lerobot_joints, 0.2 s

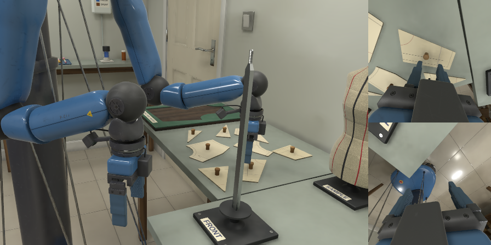R joints 8 -27 137 0 -110 -8, 260 -240 73, 0 0 -100, 0 -100 0, 94. L joints -12 13 94 0 -107 12, 500 126 51, -1 -1 -100, 0 -100 1, 38. Torso joints 658. Base. Camera 470 -786 456, -17 93 -32, 98 19 3
{"right_j1.pos": 7.9, "right_j2.pos": -26.6, "right_j3.pos": 136.9, "right_j4.pos": 0.0, "right_j5.pos": -110.3, "right_j6.pos": -7.9, "right_grip.pos": 100, "left_j1.pos": -11.9, "left_j2.pos": 12.7, "left_j3.pos": 94.4, "left_j4.pos": 0.4, "left_j5.pos": -107.4, "left_j6.pos": 12.0, "left_grip.pos": 41, "t1.pos": 658.1, "forward.pos": 0.0, "left.pos": 0.0, "turn_left.pos": 0.0}

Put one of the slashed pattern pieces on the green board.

{"right_j1.pos": 7.9, "right_j2.pos": -26.6, "right_j3.pos": 136.9, "right_j4.pos": 0.0, "right_j5.pos": -110.3, "right_j6.pos": -7.9, "right_grip.pos": 100, "left_j1.pos": -10.3, "left_j2.pos": 14.7, "left_j3.pos": 91.0, "left_j4.pos": 0.1, "left_j5.pos": -105.8, "left_j6.pos": 10.4, "left_grip.pos": 41, "t1.pos": 658.1, "forward.pos": 0.0, "left.pos": -0.1, "turn_left.pos": 0.0}
